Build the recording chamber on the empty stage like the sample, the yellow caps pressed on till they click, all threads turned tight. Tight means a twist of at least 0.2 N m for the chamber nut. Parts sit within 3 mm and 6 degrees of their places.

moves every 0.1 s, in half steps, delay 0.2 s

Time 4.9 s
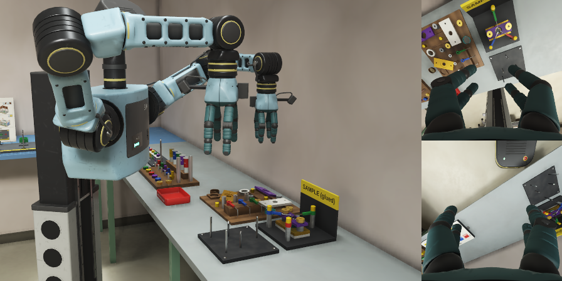C512 R506548472500600500516500599112t519434631i519566631m481566631r481434631e435498444 L543567580501600501505501400045t519532631i519471631m481471631r481529630e500515643

L534584612502478499500t500514501i500481502m500481502r500519502
L534584612502478499500
L535584610502478499500
L535584610503478498500
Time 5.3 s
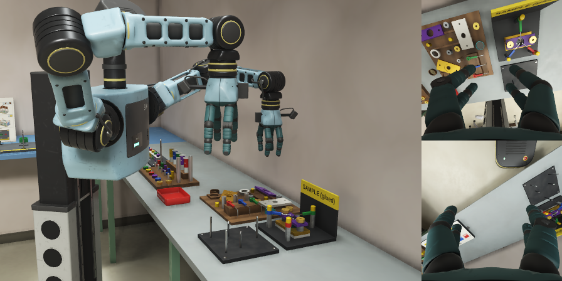C512 R506548472500600500516500599112t519434631i519566631m481566631r481434631e435498444 L549582599500600501519501402059t519538632i519463631m481463631r481537631e496523654

L533578603503478498500
L529568593503482498500
L522552571502486499500
L515536550502490499500
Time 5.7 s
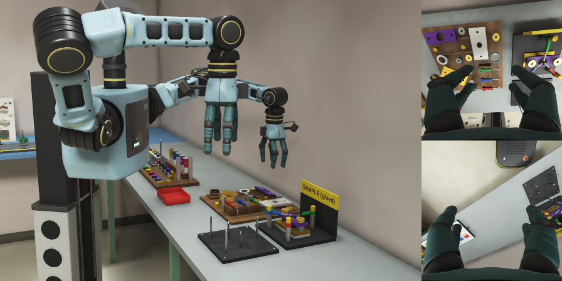C512 R506548472500600500516500599112t519434631i519566631m481566631r481434631e435498444 L555596617500600502531502405064t519540631i519460631m481460631r481540631e493530660

L507520526
hold
L499500503
hold
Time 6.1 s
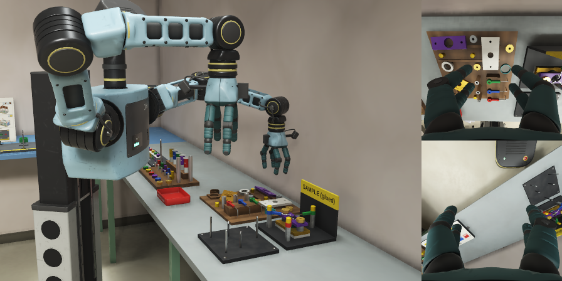C512 R506548472500600500516500599112t519434631i519566631m481566631r481434631e435498444 L559604627500600502538502407064t519540631i519460631m481460631r481540631e492534661

hold
hold
hold
L496498498
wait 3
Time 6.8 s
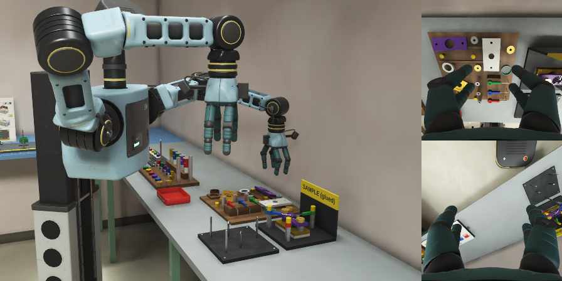C512 R506548472500600500516500599112t519434631i519566631m481566631r481434631e435498444 L559604628501600503538502408064t519540631i519460631m481460631r481540631e492534662

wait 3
L499516503
L502538503
L504568507
L507590507
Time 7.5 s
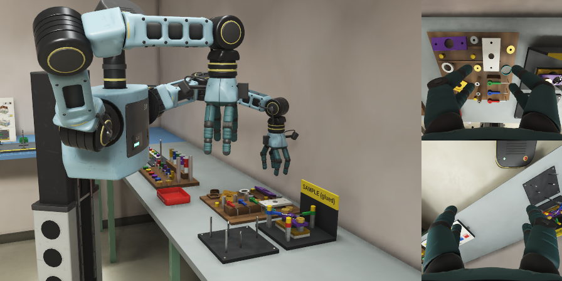C512 R506548472500600500516500599112t519434631i519566631m481566631r481434631e435498444 L559605628501600503538502408064t519540631i519460631m481460631r481540631e492534662

L507600507
L507596507
L504576507
R497500499 L502552503
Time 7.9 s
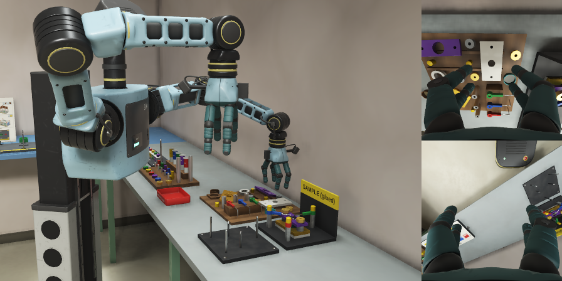C512 R506548472500600500516500599112t519434631i519566631m481566631r481434631e435498444 L560620629500600503538503408064t519540631i519460631m481460631r481540631e495538660

L501528502499502498500
hold
hold
hold
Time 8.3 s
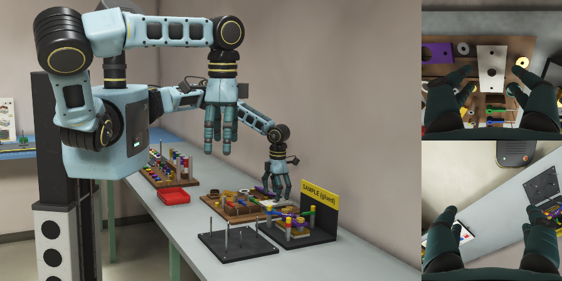C512 R506548472500600500516500599112t519434631i519566631m481566631r481434631e435498444 L561629630500600503538502407064t519540631i519460631m481460631r481540631e497542658

L497498499
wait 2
Lt500495500i500507500m500507500r500493500
Lt500482497i500527495m500527495r500473495
Lt500492500i500512499m500512499r500488499
Lt500502500i500497500m500497500r500503500
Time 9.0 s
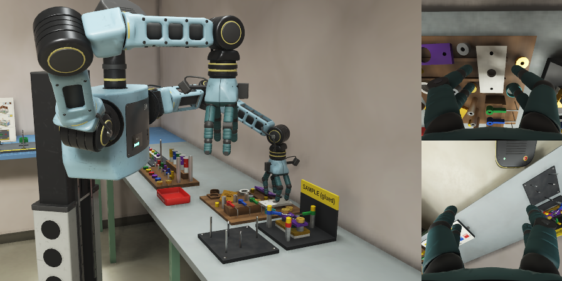C512 R506548472500600500516500599112t519434631i519566631m481566631r481434631e435498444 L561629630501600502537502407063t519540631i519461631m481461631r481539631e497542658

hold
hold
hold
hold
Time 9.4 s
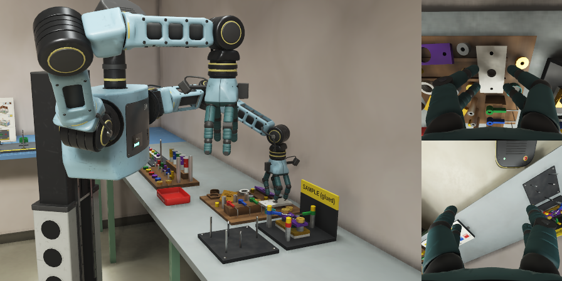C512 R506548472500600500516500599112t519434631i519566631m481566631r481434631e435498444 L561629630500600502537502407050t519535631i519469631m481469631r481532631e497542658

L505502504
L518508510497498499500
L522518512496498500500
L518526510
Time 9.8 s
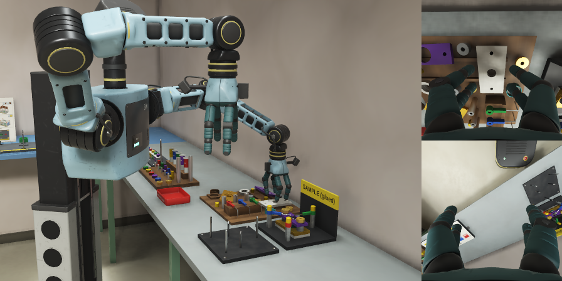C512 R506548472500600500516500599112t519434631i519566631m481566631r481434631e435498444 L561629630500600502537502407057t519537631i519464631m481464631r481536631e497542658

L508530505
L501528502
L497520499499500498500
L497510499
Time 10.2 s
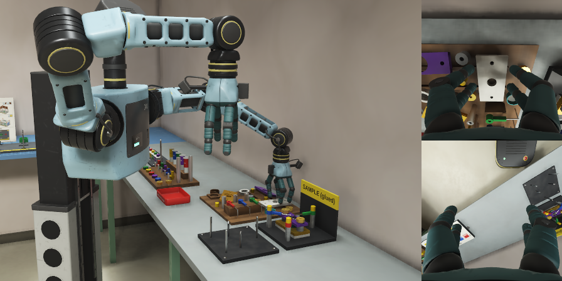C512 R506548472500600500516500599112t519434631i519566631m481566631r481434631e435498444 L565633631500600500538500408057t519537631i519464631m481464631r481536631e500544655

hold
hold
hold
Lt500495500i500505500m500505500r500495500
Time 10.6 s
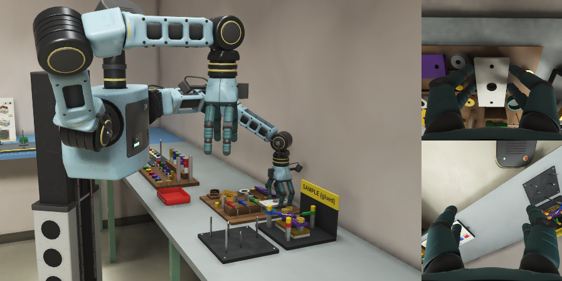C512 R506548472500600500516500599112t519434631i519566631m481566631r481434631e435498444 L565635631500600500538500408057t519537631i519464631m481464631r481536631e500546655

hold
Lt500495500i500505500r500495500
Lt500498500
Lt500494500i500511499m500510499r500490499
Lt500490498i500517497m500517497r500484497
L497496499t500489498i500518496m500518496r500482496
L497488499
L497474499
L496460498r500483497
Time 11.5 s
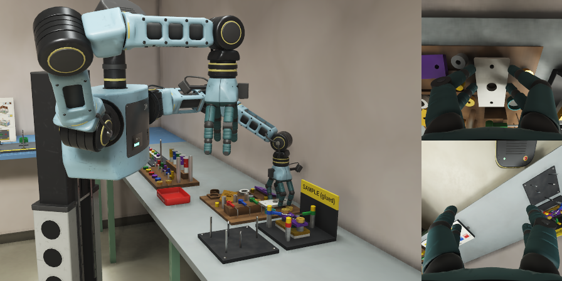C512 R506548472500600500516500599112t519434631i519566631m481566631r481434631e435498444 L565635631500600500538500408051t519533631i519466631m481466631r481533631e500545655

L491442489500494500500
L482426476500486500500
L470422453500472500500
L452434426500456500500
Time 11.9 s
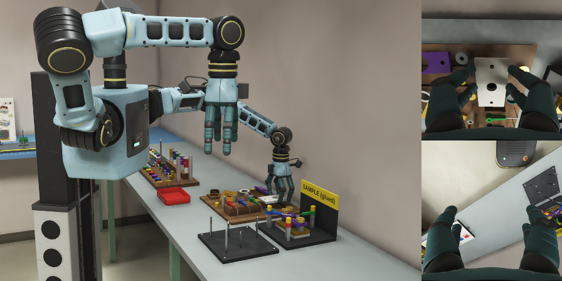C512 R506548472500600500516500599112t519434631i519566631m481566631r481434631e435498444 L564630631501600500539500408051t519533631i519467631m481467631r481533631e498543656

L437456405501444502500e497474499
L428474392499436503500e505478492
L425486387498432501500e514478481
L424490385498432501500
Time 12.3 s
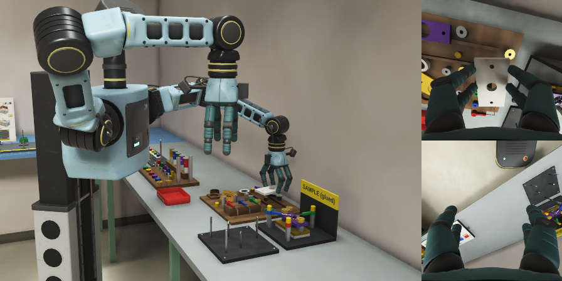C512 R506548472500600500516500599112t519434631i519566631m481566631r481434631e435498444 L558619621501600500557499418051t519534631i519467631m481467631r481533631e496539659

L424494385498432501500
L423492383498432501500
L423492383498430501500
L423492383498430501500
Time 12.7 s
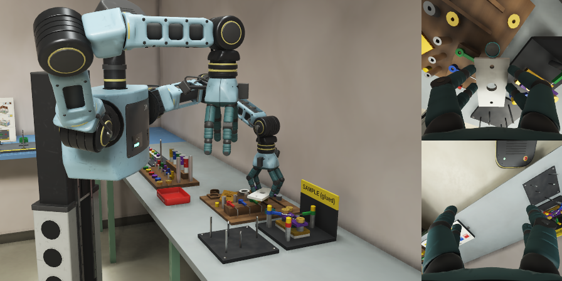C512 R506548472500600500516500599112t519434631i519566631m481566631r481434631e435498444 L546617602501600501584499446051t519534631i519467631m481467631r481534631e498535656

L422494386498432501500e542482432
L424494385498432501500e543480423
L422494386498432501500
L424494385498432501500
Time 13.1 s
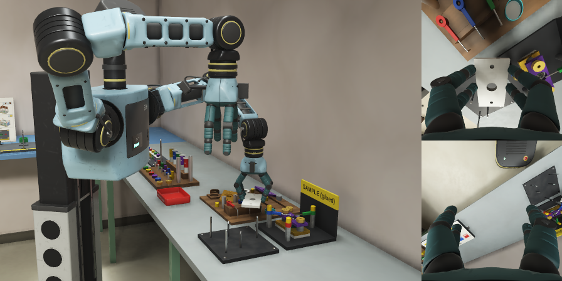C512 R506548472500600500516500599112t519434631i519566631m481566631r481434631e435498444 L534616583501600501598499483050t519534631i519467631m481467631r481534631e504533647

L429502393498436501500
L440520410498446501500
L453534435497460502500
L472540463
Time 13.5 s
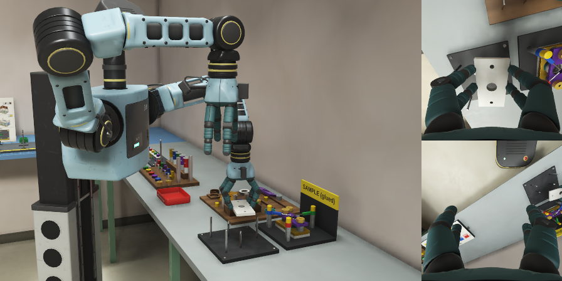C512 R506548472500600500516500599112t519434631i519566631m481566631r481434631e435498444 L522615564501600501598498521050t519534631i519467631m481467631r481534631e511530633

L486532485498490501500
hold
hold
L498500501
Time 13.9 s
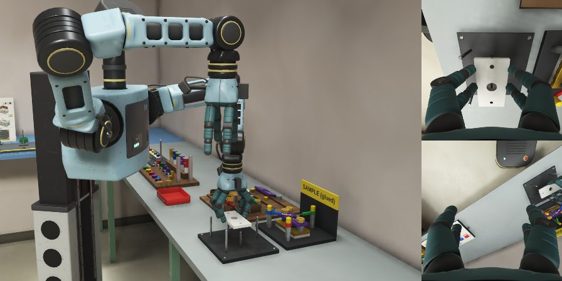C512 R506548472500600500516500599112t519434631i519566631m481566631r481434631e435498444 L516621555501600501592499538050t519534631i519467631m481467631r481534631e514533624

hold
hold
hold
hold
L499500503
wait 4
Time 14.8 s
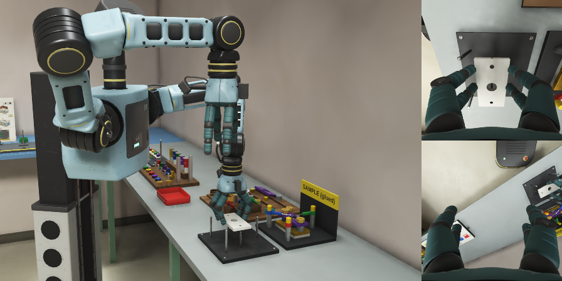C512 R506548472500600500516500599112t519434631i519566631m481566631r481434631e435498444 L516622555501600501592499538050t519534631i519467631m481467631r481534631e514533624

hold
L499504503497500499500
L501508502
L501508502497500499500
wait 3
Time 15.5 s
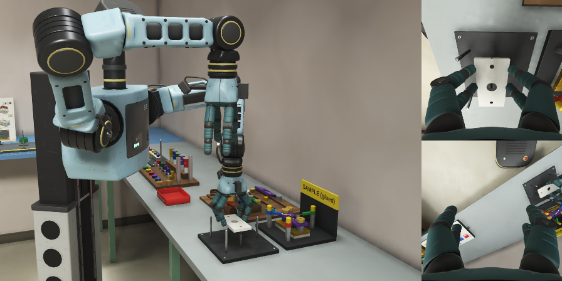C512 R506548472500600500516500599112t519434631i519566631m481566631r481434631e435498444 L517623555501600500592499538050t519534631i519467631m481467631r481534631e514534624

L498502501
L498508501
L498514501
L498522504
L498532504
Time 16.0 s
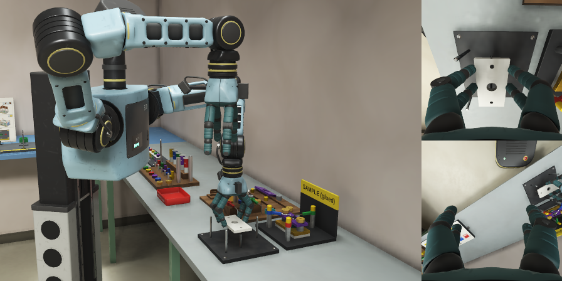C512 R506548472500600500516500599112t519434631i519566631m481566631r481434631e435498444 L517624555501600500592499538050t519534631i519467631m481467631r481534631e514534624

L498542501e505518490
L498548501e506522487
L498556501e506526480
L501540502
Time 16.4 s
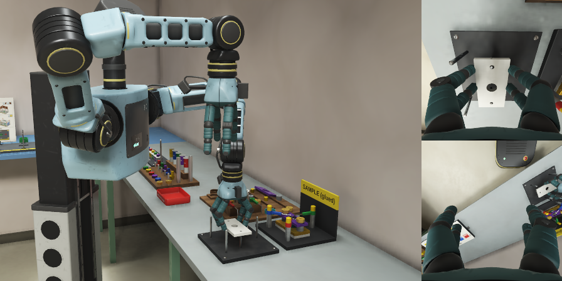C512 R506548472500600500516500599112t519434631i519566631m481566631r481434631e435498444 L517628555501600499592499538050t519534631i519467631m481467631r481534631e515536623

L498526501
hold
hold
L499500503
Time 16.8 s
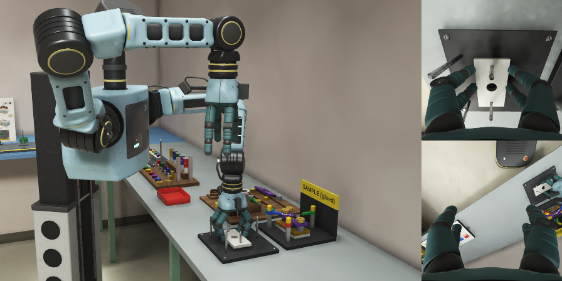C512 R506548472500600500516500599112t519434631i519566631m481566631r481434631e435499444 L517636555500600500592500538051t519534631i519467631m481467631r481534631e516540620

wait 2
Lt500495500i500509499m500509499r500491499
Lt500501500i500501500m500501500r500501500
Lt500502500i500498500m500498500r500502500
Lt500504500i500496500m500496500r500504500
Lt500506500i500494500m500494500r500506500
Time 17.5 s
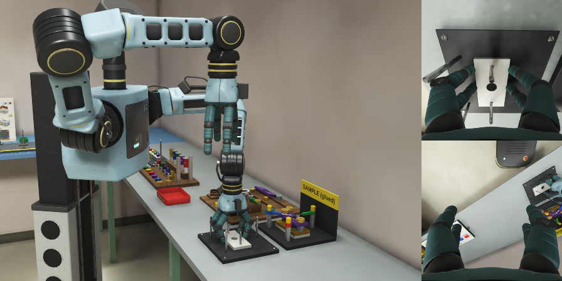C512 R506548472500600500516500599112t519434631i519566631m481566631r481434631e435499444 L517637555501600500592500538053t519535631i519466631m481466631r481535631e516540620

Li500494500m500494500
Lt500503500i500496500m500496500
hold
L498490501
